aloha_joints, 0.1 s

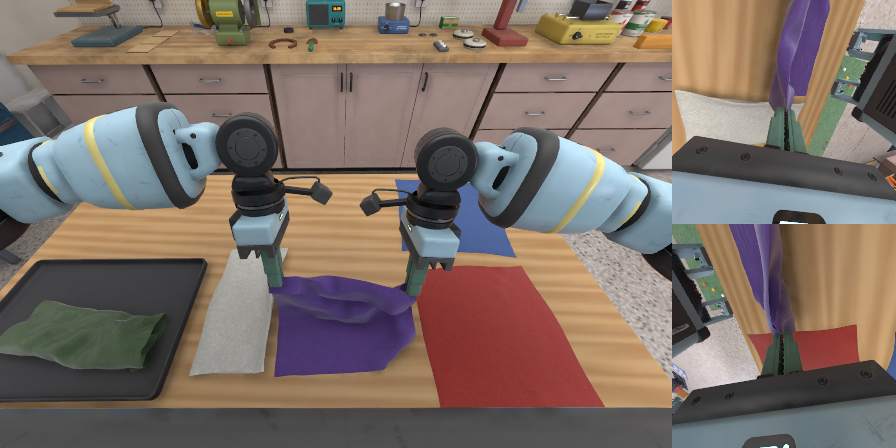R joints 101 36 -80 110 104 -99 -13, 374 -126 971, -36 5 -93, 93 0 -36, 3. L joints 110 31 -88 107 110 -94 -14, 380 96 988, -37 -5 -93, -93 2 37, 3. Torso joints 446. Base. Head 0 49. Camera 169 0 1357, 66 0 -75, 0 -100 0
[1.920, 0.538, -1.530, 1.861, 1.927, -1.642, -0.237, 0.03, 1.760, 0.620, -1.388, 1.926, 1.822, -1.736, -0.222, 0.03, 0.446, 0.000, 0.000, 0.000, -0.001, 0.849]

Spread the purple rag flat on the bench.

[1.890, 0.510, -1.541, 1.761, 1.914, -1.657, -0.309, 0.05, 1.741, 0.598, -1.400, 1.839, 1.811, -1.745, -0.289, 0.05, 0.446, 0.000, 0.000, 0.000, -0.001, 0.849]
